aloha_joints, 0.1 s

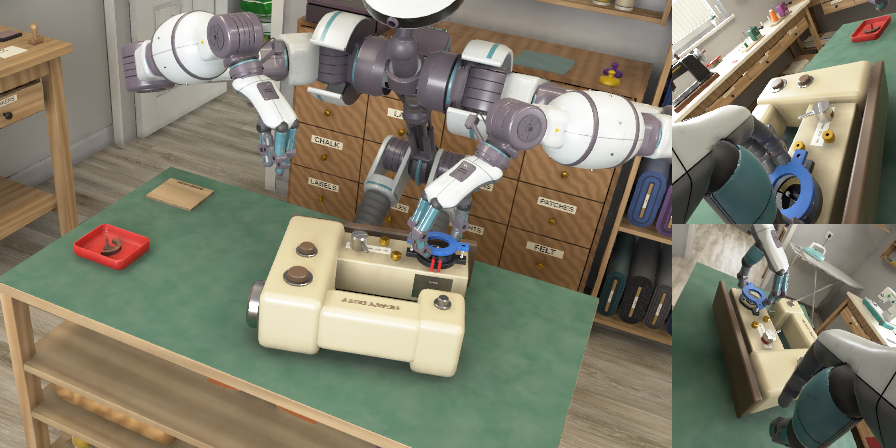R joints 125 45 -62 110 96 -79 3, 687 -70 204, 0 0 -100, 46 89 0, 5, tips 22 40 153, 24 77 155, 9 54 93. L joints 149 71 -99 118 91 -62 20, 687 278 142, 1 -2 -100, -87 49 -2, 65, tips 21 -12 153, 34 -97 155, 9 -97 155. Torso joints 278. Base. Camera 1873 537 874, -80 -31 -52, -41 91 8
[2.605, 1.248, -1.723, 2.064, 1.588, -1.078, 0.352, 0.54, 0.021, -0.012, 0.153, 0.034, -0.097, 0.155, 0.009, -0.097, 0.155, 2.174, 0.790, -1.081, 1.918, 1.673, -1.375, 0.061, 0.04, 0.022, 0.040, 0.153, 0.024, 0.077, 0.155, 0.009, 0.054, 0.093, 0.278, 0.000, 0.000, 0.000]

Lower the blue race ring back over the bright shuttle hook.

[2.594, 1.254, -1.723, 2.066, 1.587, -1.065, 0.350, 0.42, 0.021, -0.024, 0.153, 0.033, -0.092, 0.154, 0.009, -0.091, 0.154, 2.174, 0.791, -1.081, 1.918, 1.673, -1.374, 0.060, 0.04, 0.022, 0.040, 0.153, 0.023, 0.077, 0.155, 0.009, 0.054, 0.092, 0.278, 0.000, 0.000, 0.000]
